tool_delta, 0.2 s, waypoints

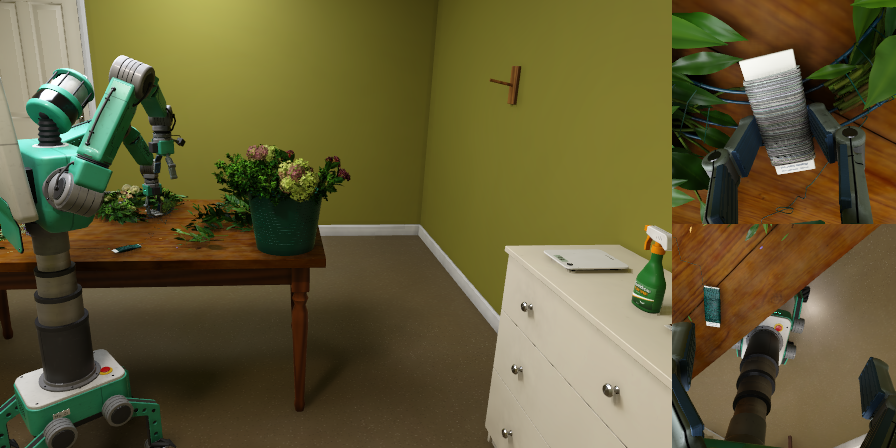R -613 401 1807, 0 100 0, 69 0 -73, 116. L -849 686 2308, 0 100 0, 68 0 73, 39. Base. Camera 1474, 1 30 95, 100 -3 0

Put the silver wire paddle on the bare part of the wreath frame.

R500500500500500500500 L499500501500500500515 B500500500
